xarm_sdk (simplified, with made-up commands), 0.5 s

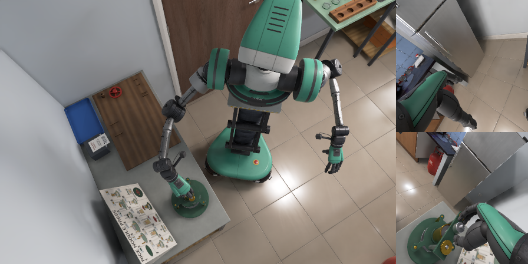R 541 -276 296, 0 -2 -100, 58 82 -1, 34, tips 15 22 124, 24 71 125, 6 71 125, -10 41 64, -21 40 56. L 225 441 121, -1 -1 -100, -98 -18 1, 96, tips 15 12 123, 21 -101 126, 4 -106 126, -13 -107 122, -28 -104 102. Base. Camera 766 -99 1609, -37 -12 -92, -19 98 -5
right.set_servo_cartesian([541.2, -276.3, 296.4, -179.2, 0.4, 144.8])
right.set_gripper_position(301)
right.move_thumb(15.0, 22.2, 124.5)
right.move_index(23.6, 71.4, 125.4)
right.move_middle(6.4, 71.0, 125.4)
right.move_ring(-9.6, 41.0, 63.9)
right.move_little(-21.4, 39.5, 56.4)
left.set_servo_cartesian([225.3, 440.9, 121.0, 179.2, -0.2, -79.7])
left.set_gripper_position(850)
left.move_thumb(15.0, 11.9, 123.1)
left.move_index(21.2, -101.1, 125.7)
left.move_middle(3.6, -106.0, 125.7)
left.move_ring(-12.6, -107.2, 121.9)
left.move_little(-27.9, -104.1, 102.4)
base.move(0.0, 0.0, 0.0)

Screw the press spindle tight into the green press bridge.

right.set_servo_cartesian([542.0, -275.1, 295.1, -179.6, 0.0, 183.6])
right.set_gripper_position(214)
right.move_thumb(15.2, 24.6, 124.5)
right.move_index(23.6, 69.1, 125.4)
right.move_middle(6.3, 69.5, 125.4)
right.move_ring(-9.6, 39.7, 66.3)
right.move_little(-21.5, 39.5, 59.7)
left.set_servo_cartesian([225.8, 441.1, 120.7, 179.1, -0.2, -79.7])
left.move_thumb(15.0, 12.0, 123.5)
left.move_index(21.3, -104.9, 124.7)
left.move_middle(3.7, -106.2, 125.7)
left.move_little(-27.8, -104.4, 102.5)
base.move(0.0, 0.1, 0.0)
